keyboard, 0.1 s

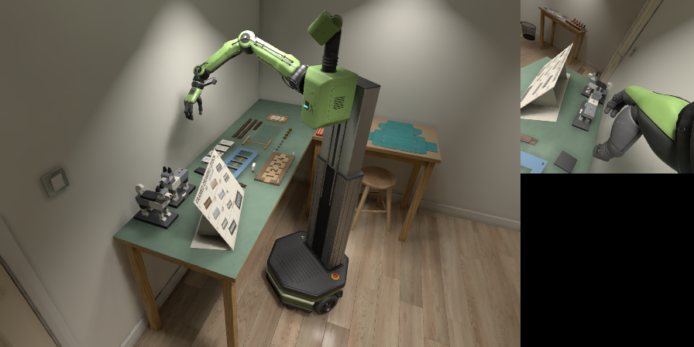R -329 701 1550, 3 100 -5, -49 -2 -87, 64, tips 15 7 124, 24 86 125, 6 86 125, -10 40 66. Base. Camera 1072, 1 57 82, 100 -2 0

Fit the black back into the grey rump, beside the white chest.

> f3
